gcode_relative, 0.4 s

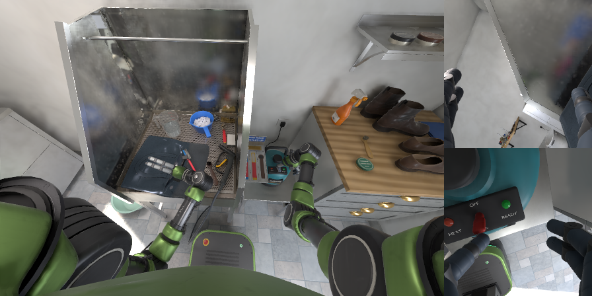R 554 -368 747, -3 -17 -98, -15 -97 17, 68, tips 0 -43 146, 12 42 146, -12 42 146. L 405 335 1007, 18 95 27, 37 19 -91, 126, tips 0 75 145, 12 -74 147, -12 -74 147. Base. Head 5 55. Camera 105 6 1599, 57 5 -82, 9 -100 0

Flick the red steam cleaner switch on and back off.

T1 G91 G1 X11.0 Y0.4 Z18.0 A0.1 B0.1 C-0.4 S68.2
T2 G91 G1 X96.9 Y-17.0 Z-0.3 A-18.3 B-17.5 C7.5 S126.1
